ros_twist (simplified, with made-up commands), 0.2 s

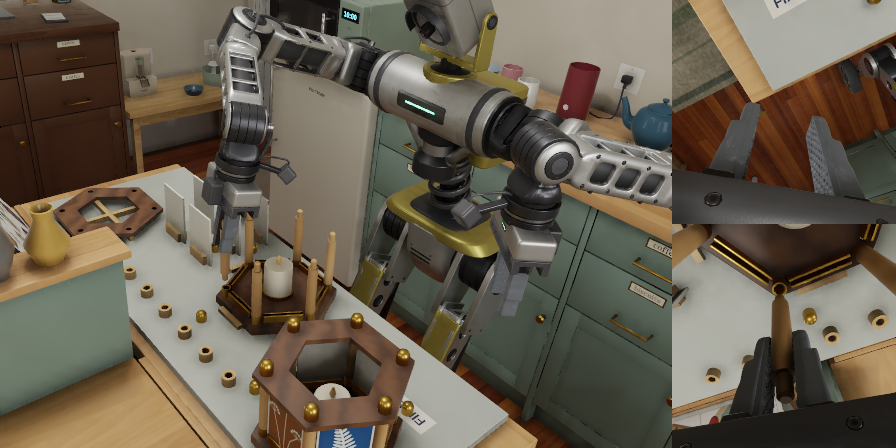R 528 -30 143, 18 -3 -98, 18 98 0, 15. L 366 397 231, 0 -1 -100, -65 -76 0, 38. Base. Camera 1009 726 735, -60 -61 -52, -75 66 8

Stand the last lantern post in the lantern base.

right_twist: {linear: {x: -0.009, y: 0.001, z: -0.023}, angular: {x: 0.00, y: 0.00, z: 0.00}}
right_gripper: {position: 0.007}
left_twist: {linear: {x: 0.000, y: 0.000, z: 0.000}, angular: {x: 0.00, y: 0.00, z: 0.00}}
left_gripper: {position: 0.038}
cmd_vel: {linear: {x: 0.000, y: 0.000}, angular: {z: 0.00}}
